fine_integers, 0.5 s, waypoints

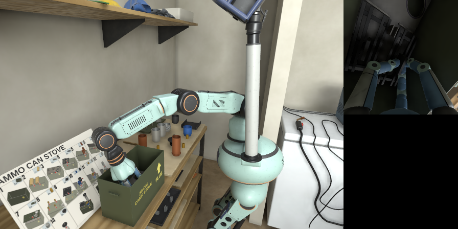R 322 519 98, -31 -21 -93, -95 4 31, 0, tips 0 -10 144, 6 6 146, -3 6 146. Base. Camera -65 1107 659, 35 -87 -34, -93 -37 0
32220,51853,9788,19492,-19579,-1034,37,0,-981,14378,630,551,14634,-318,553,14596,0,0,0

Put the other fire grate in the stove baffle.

32169,51803,9625,19770,-20116,61,3453,0,1281,12910,-2591,-1498,11499,2818,-1584,11375,-20,-1,0
